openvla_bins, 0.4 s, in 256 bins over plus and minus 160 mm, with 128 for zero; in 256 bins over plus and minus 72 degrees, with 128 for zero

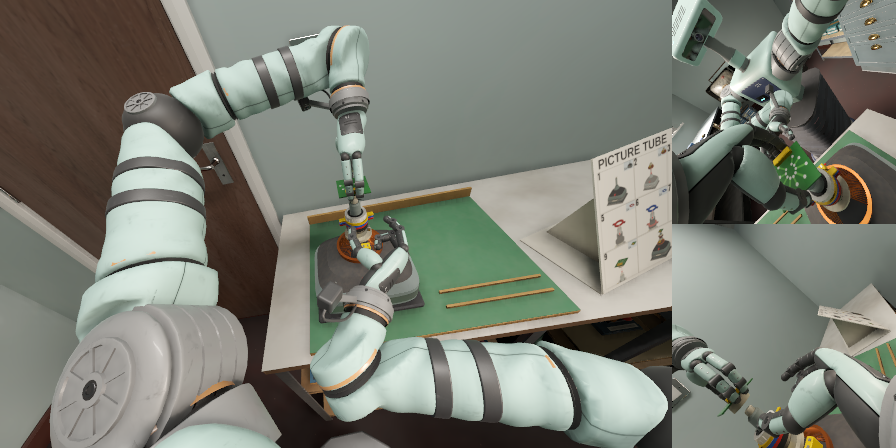R 58 4 370, -28 -69 67, 95 -29 10, 32, tips 13 9 104, 13 70 105, 5 37 63. L 29 -71 402, 13 74 66, -8 -65 75, 51, tips 13 -7 105, 20 -71 106, 6 -71 105. Base. Head 44 32. Camera 1291, -15 -74 -65

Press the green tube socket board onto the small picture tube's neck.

128 128 128 128 128 128 102 128 128 128 128 128 128 128 128 128 129 133 135 127 129 127 115 128 128 128 128 128 128 128 128 128 128 128 128 128 128
